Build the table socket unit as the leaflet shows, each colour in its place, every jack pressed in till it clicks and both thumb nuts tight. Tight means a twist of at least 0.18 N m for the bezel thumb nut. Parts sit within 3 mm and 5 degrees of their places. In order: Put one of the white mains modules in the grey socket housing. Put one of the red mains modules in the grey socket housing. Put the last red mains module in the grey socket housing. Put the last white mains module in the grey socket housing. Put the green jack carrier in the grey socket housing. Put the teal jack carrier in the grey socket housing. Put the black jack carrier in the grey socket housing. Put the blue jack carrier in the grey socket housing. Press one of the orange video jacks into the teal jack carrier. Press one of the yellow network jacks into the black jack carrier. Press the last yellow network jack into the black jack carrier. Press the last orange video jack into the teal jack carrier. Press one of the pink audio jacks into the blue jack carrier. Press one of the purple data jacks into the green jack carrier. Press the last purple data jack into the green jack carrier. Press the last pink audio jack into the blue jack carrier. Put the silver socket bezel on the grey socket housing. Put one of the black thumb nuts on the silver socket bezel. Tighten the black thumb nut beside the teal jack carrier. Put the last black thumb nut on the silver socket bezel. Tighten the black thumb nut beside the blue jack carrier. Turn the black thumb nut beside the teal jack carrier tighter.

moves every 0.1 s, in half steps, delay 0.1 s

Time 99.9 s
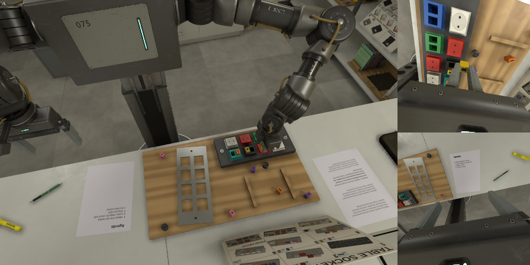C557 R400630325500600500402500480110e341543316 L554707364500600500519500402019e590602400

L466528524
L484526509500498500500
L497516503
L500506500500500500500
hold
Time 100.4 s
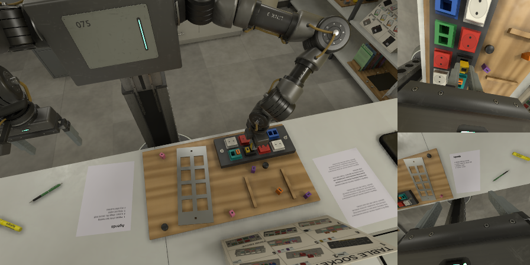C557 R400630325500600500402500480110e341543316 L548712369500600500521500402019e588607399

hold
L500504500
L500508500
L500512500
L500514500
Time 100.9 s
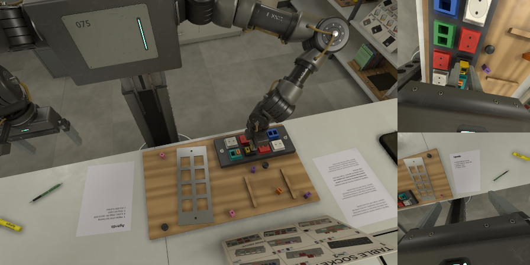C557 R400630325500600500402500480110e341543316 L548714369500600500520500402019e588608398

L500518500
L500522500e497506490
L501524502
L500522500
L500516500
